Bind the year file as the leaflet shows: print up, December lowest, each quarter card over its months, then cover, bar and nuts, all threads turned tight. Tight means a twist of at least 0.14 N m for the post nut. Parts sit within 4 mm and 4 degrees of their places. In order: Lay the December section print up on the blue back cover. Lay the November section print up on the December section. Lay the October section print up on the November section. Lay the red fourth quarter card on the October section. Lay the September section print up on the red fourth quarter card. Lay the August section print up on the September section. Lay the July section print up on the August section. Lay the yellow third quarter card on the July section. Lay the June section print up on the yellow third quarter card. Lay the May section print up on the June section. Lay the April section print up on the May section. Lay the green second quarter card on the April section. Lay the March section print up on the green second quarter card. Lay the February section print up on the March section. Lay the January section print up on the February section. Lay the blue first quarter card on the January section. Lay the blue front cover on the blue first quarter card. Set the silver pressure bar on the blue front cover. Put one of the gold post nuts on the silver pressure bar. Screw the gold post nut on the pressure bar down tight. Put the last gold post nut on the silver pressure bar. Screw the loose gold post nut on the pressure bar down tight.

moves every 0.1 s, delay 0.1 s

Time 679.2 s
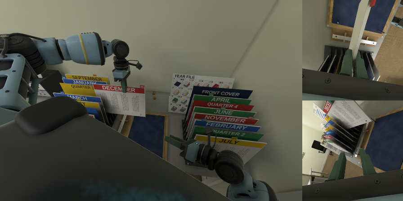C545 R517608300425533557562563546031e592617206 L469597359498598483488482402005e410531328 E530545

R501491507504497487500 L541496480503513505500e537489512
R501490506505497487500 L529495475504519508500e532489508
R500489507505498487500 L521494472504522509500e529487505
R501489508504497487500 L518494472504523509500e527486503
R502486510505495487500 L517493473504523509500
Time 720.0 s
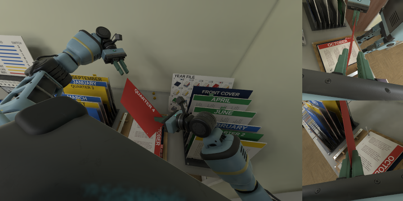C545 R505607321429551549566524571002e582610234 L464571368553560440435482426020e410548329 E530545

R498512493491508518500 L504516485511493517500
R498512492490509520500 L507520479513492519500
R498513492489509521500 L508522478514491520500
R498513493488509521500 L508523478513491521500
R498512493489510521500 L508523478513491521500
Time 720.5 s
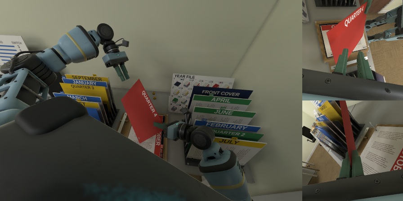C545 R504614318422535552561559553002e575620220 L467581359534586462453480414020e399546323 E530545

R498513493489510520500 L508523478513492521500
R499513493489509521500 L507522477513492521500
R499512493489509521500e478511474 L507520478513491521500
R499513493489509521500 L507523479513492520500
R499513493489509520500 L506526482512493517500e518501510
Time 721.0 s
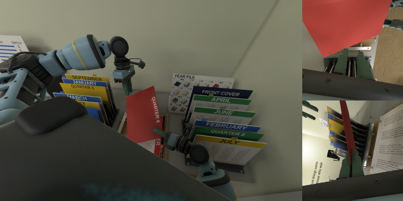C545 R503621314422516561539588527002e564626206 L471593347499599487474487404020e403546326 E530545

R499515493489509520500 L504530486509494514500e519504510
R499518493489509520500 L503533491507495511500e519508509
R498524494490508518500 L503537494505496509500
R495529494493507514500 L503536496505497508500
R495531494495505510500e486500490 L502533496504497507500
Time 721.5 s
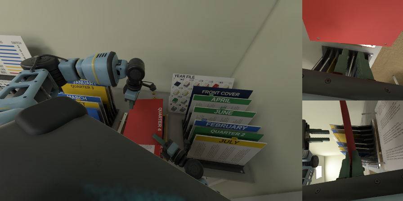C545 R502631310429502571508600504002e552629194 L473611341476597501485497401020e412551330 E530545

R496524496497503506500e495500496 L501526497503498505500
R498514498 L501516498
R499507499500500501500
L500500500500500500500
R500500500
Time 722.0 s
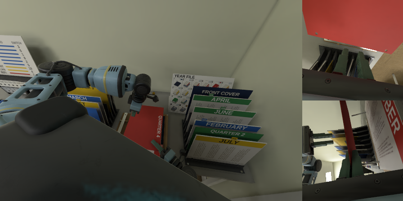C545 R501640309432500574500600500002e550629193 L473620340470595504488500401020e416554331 E530545

hold
hold
R502499500500499500500
R503499500
R504499500500498500500
R504500500
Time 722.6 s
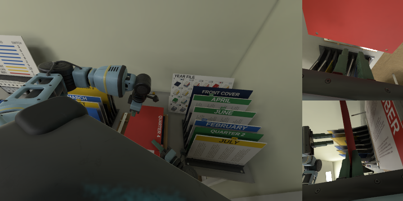C545 R502640309431500573500600500002e552629194 L473620340470595504488500401020e416554331 E530545

R502500500501499500500
hold
hold
hold
R500501499
R500503499
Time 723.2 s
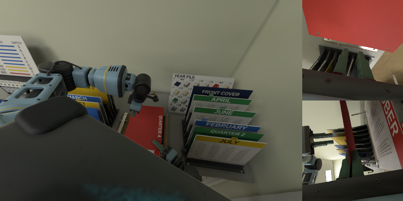C545 R503640309430500572500600500002e553629194 L473620340470595504488500401020e416554331 E530545

R500505499
R500507500
R500508500
R500508500 L499500501
R500509500500500498500 L497497504
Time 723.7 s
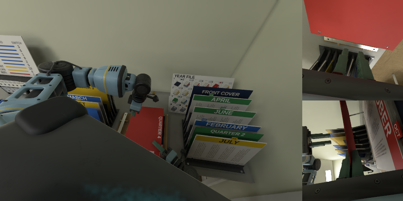C545 R503644309430500572500600500002e551629194 L473620340470595504488500401020e416554331 E530545

R500512500500500496500 L494492510499499498500
R500513500499500494500 L488484519498499497500
R499513500499500493500 L482478527497500496500
R499512500499500492500 L479475532496500495500
R499510500499500492500e509500502 L478473534496500495500
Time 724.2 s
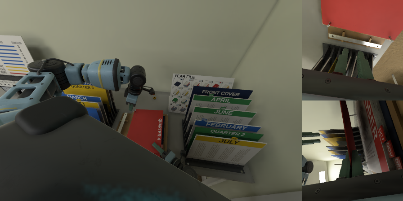C545 R502651309431508572510600499002e552629195 L467612350475597500489497401020e408550328 E530545

R499506500500500494500e508500502 L477472534496499495500
R499504500500500496500 L478472534496499495500
R500502500 L478472535496500495500
L478473535496500495500
L478472534496499494500
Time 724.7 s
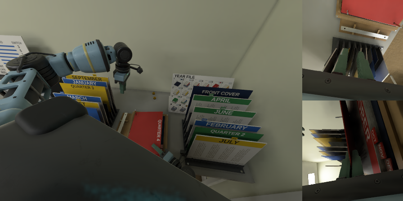C545 R502653309432514572518598498002e555629195 L455597368485599491489490401020e403545326 E530545

L477472534497499495500e505488503
L476473534497500495500
L474475533497500496500
L468479528497500496500
L461485523498499497500
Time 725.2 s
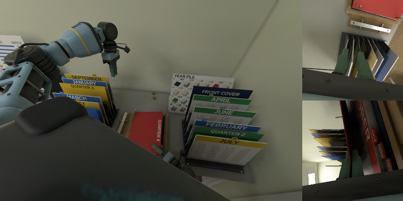C545 R502653309432514572518598498002e555629195 L441582386496599484488484402020e408540328 E530545

L455493516
L451499511
L450501508
L451503507
L457507505
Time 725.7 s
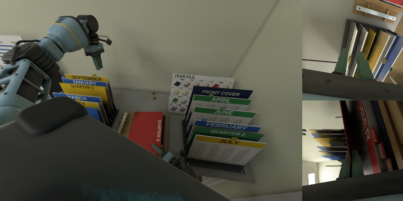C545 R502653309432514572518598498002e555629195 L415580392499599483489483402020e406539327 E530545

L465511503
L479513501
L492513499e496501499
L499508499
hold
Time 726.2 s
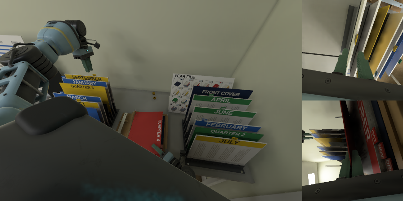C545 R502653309432514572518598498002e555628196 L403586393498599483489483402020e404540326 E530545

hold
hold
R500500500501500500534 L500508499
L500517497
R500500500500500500500 L499525495
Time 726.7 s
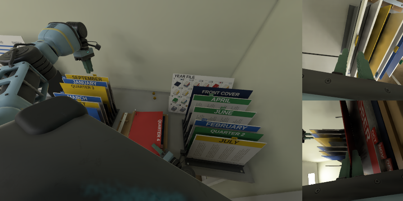C545 R502654309432514572518598498012e555629196 L403589393498599483489483402020e402542325 E530545

L499529494
L500526494
L500520496499500499479
L500511498
hold
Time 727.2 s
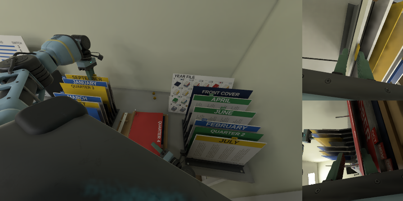C545 R502653309432514572518598498036e555629196 L402601390498598482489482402012e399547323 E530545

hold
R500500498 L500499500
R502500492 L500493501
R504500485 L503485502
R505499479 L517482501501500501500
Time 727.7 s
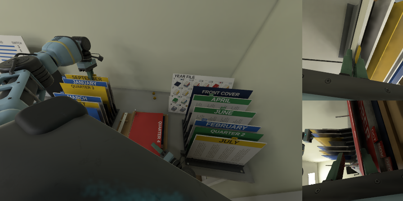C545 R503654307432514572518598498036e556629192 L403600390499598482489482402005e400546324 E530545

R506499475 L533484498
R507497473500500501500 L548489496
R507492475501500503494 L557493494e509497506
R506479482503500504500 L561497492e513497508
R506468490506500503500 L562498492500500499500e517499509
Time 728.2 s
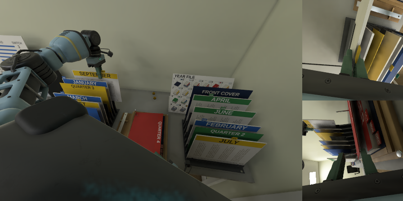C545 R506651293431512572516599499030e559628179 L425594388497598483489482402005e403544326 E530545

R508466501509499496500 L562497492e522499511
R509474508511498489500 L561500492e525500511
R510475513513498485500 L561499492
R510476513513498484500 L561499491
R510476513513499483500 L561500491
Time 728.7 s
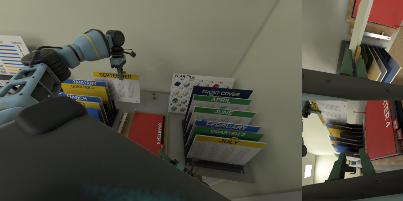C545 R511635296431509572531593518030e566627181 L459593385498598483489482402005e418545332 E530545

R509475513514499483500 L558500488500502500500
R509475512513498484500 L548499476501507503500e523497505
R509475512512497484500 L536497462503514506500e510495502
R509473512512497483500 L525496450504519508500e501495500
R508473512511496482500 L517497444504522509500e500496500
